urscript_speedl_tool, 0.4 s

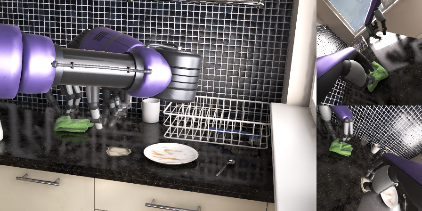R -181 502 1506, 0 100 0, 43 0 90, 24, tips 26 56 217, 41 107 219, 11 107 219, -17 70 116, -38 69 104. L -383 533 1768, 19 98 -4, -95 19 24, 21, tips 26 -58 217, 41 -105 219, 11 -106 219, -17 -70 116, -37 -69 104. Camera 614, 1 27 96, 100 -4 0

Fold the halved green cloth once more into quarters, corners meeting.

speedl(in_tool([0.000, 0.000, 0.000, 0.00, 0.00, 0.00]), a=5) # right
rq_move(217) # right
set_thumb([0.000, 0.000, 0.000]) # right
set_index([0.000, 0.000, 0.000]) # right
set_middle([0.000, 0.000, 0.000]) # right
set_ring([0.000, 0.000, 0.000]) # right
set_little([0.000, 0.000, 0.000]) # right
speedl(in_tool([-0.009, -0.034, -0.051, -0.21, 0.02, 0.14]), a=5) # left
rq_move(224) # left
set_thumb([0.000, 0.000, 0.000]) # left
set_index([0.000, 0.000, 0.000]) # left
set_middle([0.000, 0.000, 0.000]) # left
set_ring([0.000, 0.000, 0.000]) # left
set_little([0.000, 0.000, 0.000]) # left
